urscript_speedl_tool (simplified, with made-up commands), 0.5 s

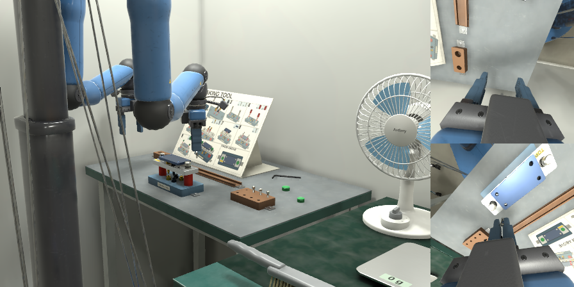R -61 368 1539, 1 100 0, -18 0 98, 9. L -311 369 1812, 0 100 0, -77 0 -64, 63. Base. Camera 511, 0 23 97, 100 0 0

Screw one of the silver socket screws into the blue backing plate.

right: speedl(in_tool([0.163, 0.127, -0.045, 0.00, 0.00, -1.28]), a=5)
right: rq_move(255)
left: speedl(in_tool([0.000, 0.000, 0.000, 0.00, 0.00, 0.00]), a=5)
left: rq_move(84)
set_base([0.000, 0.000, 0.000])
